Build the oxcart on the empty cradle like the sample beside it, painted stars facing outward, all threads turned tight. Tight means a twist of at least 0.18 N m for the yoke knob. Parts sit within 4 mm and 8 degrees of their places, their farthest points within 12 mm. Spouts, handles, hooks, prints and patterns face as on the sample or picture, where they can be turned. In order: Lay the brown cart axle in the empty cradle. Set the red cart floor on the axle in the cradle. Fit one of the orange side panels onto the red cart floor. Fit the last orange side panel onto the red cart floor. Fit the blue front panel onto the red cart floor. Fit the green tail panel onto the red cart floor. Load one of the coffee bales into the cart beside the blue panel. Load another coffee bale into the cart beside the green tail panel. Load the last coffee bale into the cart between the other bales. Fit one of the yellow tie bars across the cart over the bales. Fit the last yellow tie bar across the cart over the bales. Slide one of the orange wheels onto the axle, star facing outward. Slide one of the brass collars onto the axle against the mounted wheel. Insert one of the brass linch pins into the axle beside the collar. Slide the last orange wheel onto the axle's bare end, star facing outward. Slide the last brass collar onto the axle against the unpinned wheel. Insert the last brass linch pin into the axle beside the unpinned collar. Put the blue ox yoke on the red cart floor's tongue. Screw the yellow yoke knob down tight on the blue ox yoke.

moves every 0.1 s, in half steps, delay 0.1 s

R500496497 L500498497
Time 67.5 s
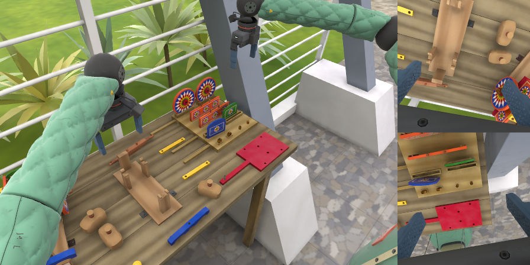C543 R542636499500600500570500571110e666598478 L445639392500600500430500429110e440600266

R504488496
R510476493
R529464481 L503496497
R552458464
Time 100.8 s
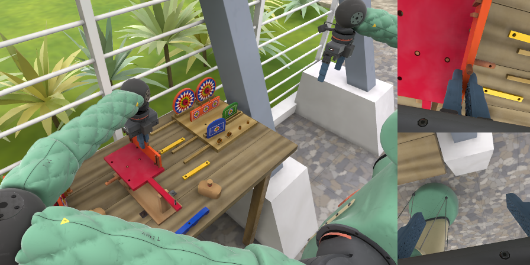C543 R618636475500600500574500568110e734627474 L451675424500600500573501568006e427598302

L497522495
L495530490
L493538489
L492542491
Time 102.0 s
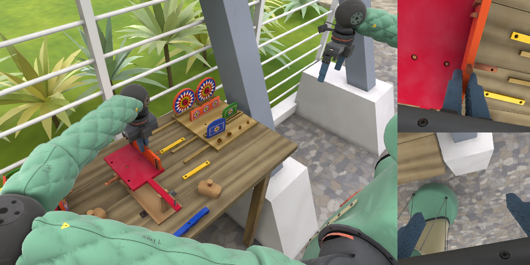C543 R618636475500600500574500568110e734626474 L451679423500600501574499568006e426600301

L501502498
L501500498
L503498497498500499511
hold
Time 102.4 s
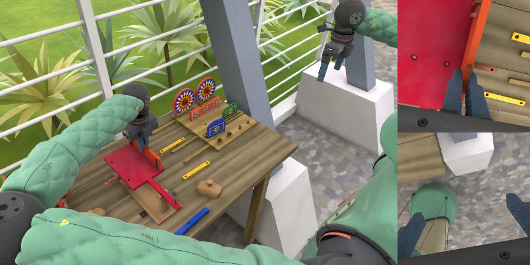C543 R617636475500600500574500568110e734627474 L451679424500600500573500568006e426599302

hold
hold
L500498497
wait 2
L500484497
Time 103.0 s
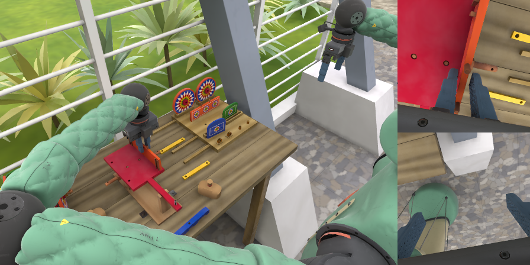C543 R618636475500600500574500568110e734627473 L451679424500600500573500568017e426599302

L500468497
L500444497
L503430500500502500500e510470506
L513432519502510501500
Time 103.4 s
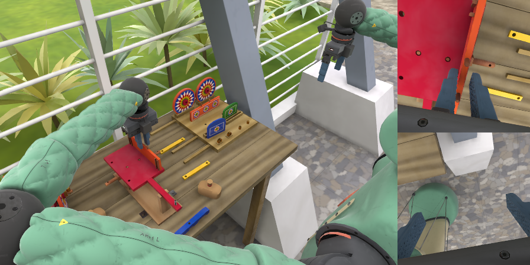C543 R618636475500600500574500568110e734627473 L451672424500600500573500568017e427597301

L527446539500522500500
L539468559500530500500
L543488567500536500515
L546498570500538500500
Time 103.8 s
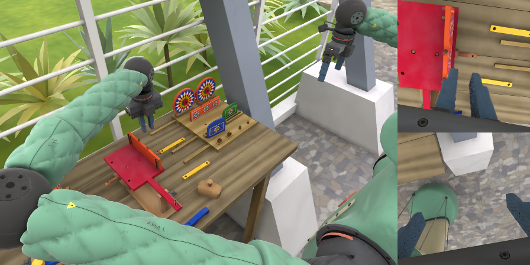C543 R618636475500600500574500568110e734627473 L457661432500600500583500557017e430592309

L547502568500538500500e519506589
L547504568501538498500e522508589
L547508571501538498500e523514590
L547512571502538501500
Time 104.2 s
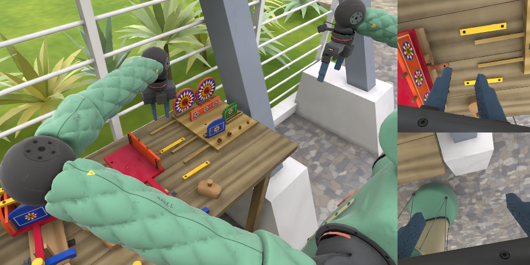C543 R617636475500600500574500568110e734627474 L467661448500600499595500530032e434592327

L547514571502538501500
L546514570501536498500
L546518570501538498500
L547518571502538501500
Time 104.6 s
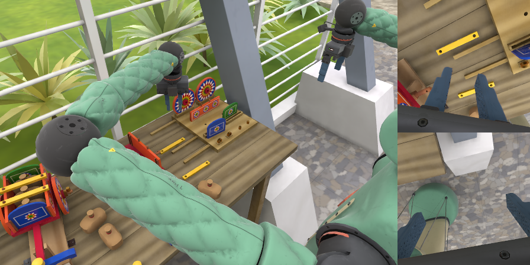C543 R618636475500600500574500568110e734627474 L477665465500600499600500502032e439596344

L547520571502538501500e541524587
L549520573503538500500
L547522571501538498500
L546524570500538500500
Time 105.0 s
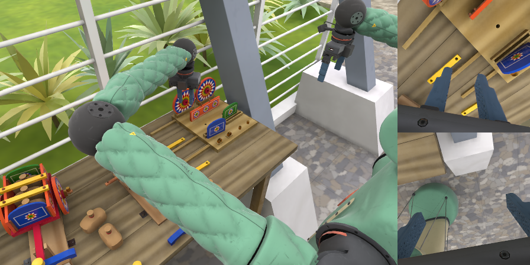C543 R618636475500600500574500568110e734627474 L487670481500600500596500473032e447600361

L547528568502538501500
L550530571502538501500
L546532570502536501500
L546538570503536500500
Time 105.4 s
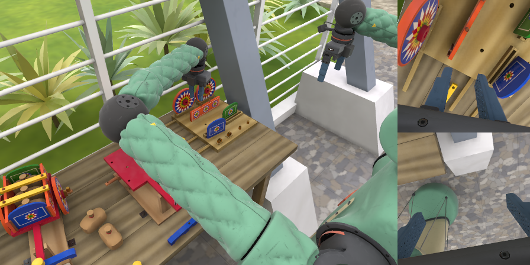C543 R618636475500600500574500568110e734627474 L498676497500600499584500446032e457607378

L541544560501534498500
L526538540500524500500
L513530519502512501500e533526536
L502512504
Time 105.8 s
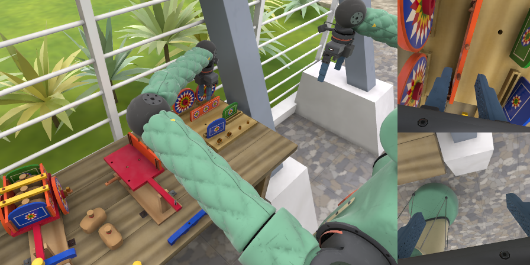C543 R618636475500600500574500568110e734626474 L506686511500600499569499427032e468616391

hold
hold
L501498498
hold
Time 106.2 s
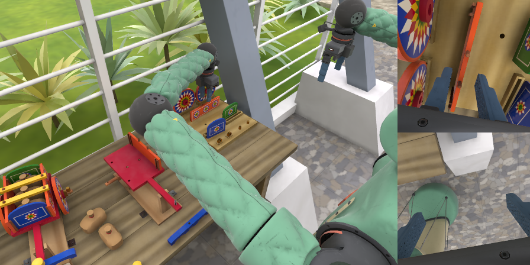C543 R618636475500600500574500568110e734626474 L507688512500600500568500427032e469616391

hold
L500518497
L500538497
L500542497
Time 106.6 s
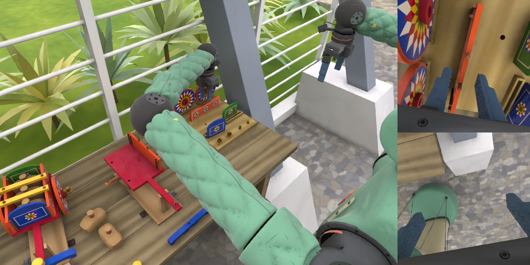C543 R618636475500600500574500568110e734626474 L507690512500600500568500427032e469617392

L500534497
L500526497
L500516497
L501508496
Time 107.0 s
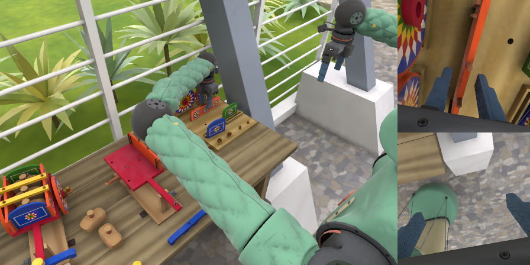C543 R618636475500600500574500568110e734626474 L507698512500600500568500427032e469621392

L501502496
hold
L500498497500500500468
hold
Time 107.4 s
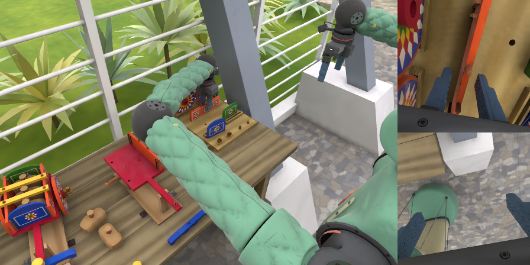C543 R618636475500600500574500568110e734626474 L507700512500600500568500427032e469622392

hold
L500496497
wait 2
L500488497
L500480497
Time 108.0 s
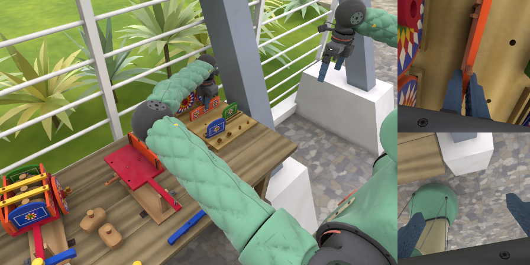C543 R618636475500600500574500568110e734626474 L507700512500600500568500427007e469622392

L500466497
L498452493501502498500
L487436478501508498500
L472430458500516500500
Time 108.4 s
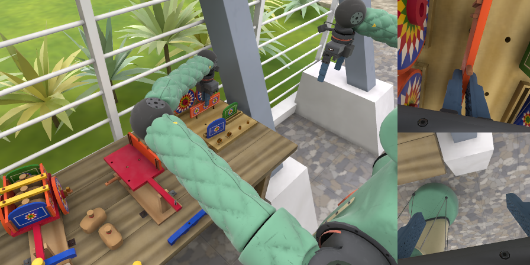C543 R618636475500600500574500568110e734626474 L507694512500600500568500426007e468619391

L458430438500524500500
L451438427500528500500
L447444424498532499500e454476443
L446452421497532500500
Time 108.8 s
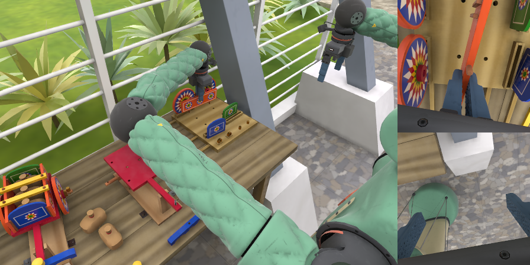C543 R617636475500600500574500568110e734626474 L498680500500600501554501416007e458611379

L445454420499532502500
L446458421500534500500
L443460418498534499500
L442462417498534499500
